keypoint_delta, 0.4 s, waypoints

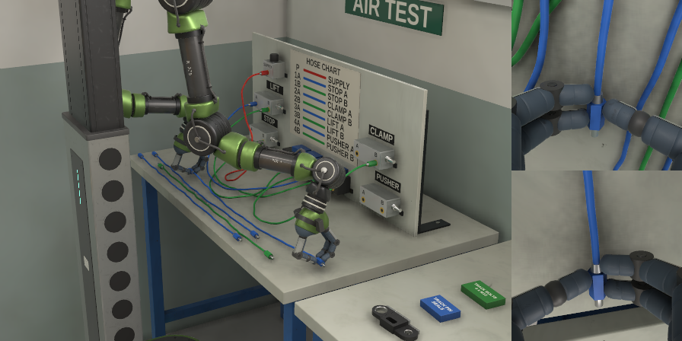R 150 910 1751, 16 99 0, 86 -14 49, 7, tips 0 -13 129, 12 11 130, -12 12 130. L -223 912 2409, 10 98 14, -87 16 -46, 8, tips 0 13 128, 12 -11 130, -12 -13 130. Base. Camera 1776, 0 35 94, 100 1 0

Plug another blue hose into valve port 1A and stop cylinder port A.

R445390631560480452546479446t500503499i500497499m500496498 L519399528553471582535461571t500498499i500502499m500502499
